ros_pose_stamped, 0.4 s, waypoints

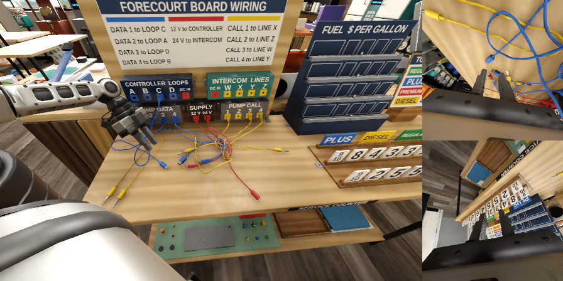R 445 -330 241, 64 0 -77, 0 100 0, 27. L 333 432 89, 6 -52 -85, 94 31 -13, 27. Base. Head 32 43. Camera 111 43 472, 62 38 -68, 52 -85 0
right_pose: {position: {x: 0.4449, y: -0.3299, z: 0.2413}, orientation: {x: 0.001, y: 0.940, z: 0.000, w: 0.341}}
right_gripper: {position: 0.0275}
left_pose: {position: {x: 0.3325, y: 0.4321, z: 0.0887}, orientation: {x: 0.547, y: 0.791, z: -0.207, w: 0.179}}
left_gripper: {position: 0.0267}
base: {forward: 0.0000, left: 0.0000, turn_left: 0.000}
head: {pan: 0.551, tilt: 0.750}

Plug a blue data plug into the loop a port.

right_pose: {position: {x: 0.4448, y: -0.3299, z: 0.2413}, orientation: {x: 0.001, y: 0.940, z: 0.000, w: 0.341}}
left_pose: {position: {x: 0.3290, y: 0.4211, z: 0.0577}, orientation: {x: 0.734, y: 0.644, z: -0.163, w: 0.143}}
base: {forward: 0.0001, left: 0.0000, turn_left: 0.000}
head: {pan: 0.549, tilt: 0.750}
